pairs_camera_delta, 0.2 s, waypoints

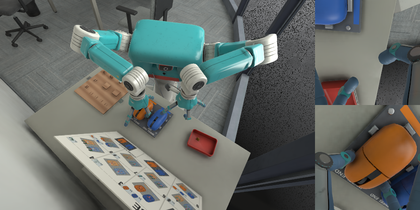R -79 28 706, -2 53 85, 79 53 -32, 51, tips 0 -32 123, 89 0 114, 0 33 123, -92 0 112. L 113 25 681, -1 53 85, -21 -83 52, 43, tips 0 28 111, 96 0 108, 0 -28 111, -96 0 109. Base. Camera 644, 2 -53 -84

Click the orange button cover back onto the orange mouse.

R: position x=+0 y=+0 z=+0 rotation rx=+0.2 ry=-0.6 rz=-0.3 grip=-14 thumb thumb_x=+0 thumb_y=+7 thumb_z=-2 index index_x=-1 index_y=+0 index_z=+1 middle middle_x=+0 middle_y=-11 middle_z=-3 ring ring_x=+0 ring_y=+0 ring_z=+0 | L: position x=-1 y=+0 z=+1 rotation rx=+0.3 ry=-0.3 rz=-0.2 grip=-1 thumb thumb_x=+0 thumb_y=+0 thumb_z=+0 index index_x=+0 index_y=+0 index_z=+0 middle middle_x=+0 middle_y=+0 middle_z=+0 ring ring_x=+0 ring_y=+0 ring_z=+0 | base forward=-1 left=+0 turn_left=+0.0
